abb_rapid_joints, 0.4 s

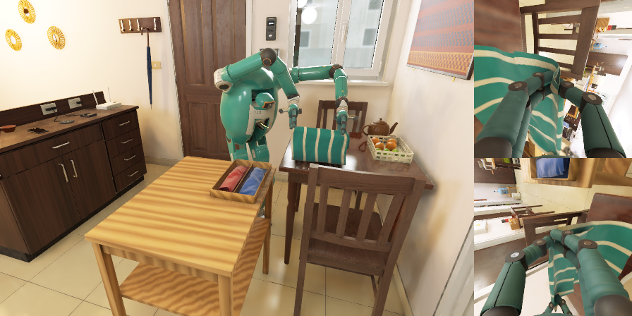R joints 137 6 -118 102 83 -87 -26, 456 -6 960, 68 -50 -54, -44 31 -84, 0, tips 0 -7 146, 12 4 148, -12 7 148. L joints 97 72 -106 97 5 0 -89, 631 182 938, 63 -57 -52, 38 -36 85, 0, tips 0 9 146, 12 -4 147, -12 -3 148. Torso joints 462. Base. Camera 1529 -917 1356, -82 42 -39, 47 88 -1
T_ROB_R: MoveAbsJ [137.2,6.2,-117.9,101.9,83.3,-86.9,-25.8], vmax, fine, tool0;
T_ROB_R: g_MoveTo 0.0;
T_ROB_R: Set_thumb [0.0,-7.3,146.0];
T_ROB_R: Set_index [11.5,4.2,147.7];
T_ROB_R: Set_middle [-11.5,6.7,147.6];
T_ROB_L: MoveAbsJ [97.5,71.7,-105.7,96.8,5.2,0.3,-88.9], vmax, fine, tool0;
T_ROB_L: g_MoveTo 0.0;
T_ROB_L: Set_thumb [0.0,8.9,146.1];
T_ROB_L: Set_index [11.5,-4.0,147.3];
T_ROB_L: Set_middle [-11.5,-2.7,147.8];
Set_torso [461.5];
Set_base [0.0,0.0,0.0];

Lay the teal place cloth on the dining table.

T_ROB_R: MoveAbsJ [135.1,5.7,-120.3,100.6,81.9,-85.7,-24.8], vmax, fine, tool0;
T_ROB_R: Set_thumb [0.0,5.5,140.3];
T_ROB_R: Set_index [11.5,-7.0,142.7];
T_ROB_R: Set_middle [-11.5,-3.4,143.0];
T_ROB_L: MoveAbsJ [94.4,68.0,-103.3,92.6,4.4,0.9,-89.4], vmax, fine, tool0;
T_ROB_L: Set_thumb [0.0,-4.3,140.5];
T_ROB_L: Set_index [11.5,5.5,142.9];
T_ROB_L: Set_middle [-11.5,8.7,142.5];
Set_torso [460.1];
Set_base [-0.1,0.0,0.0];
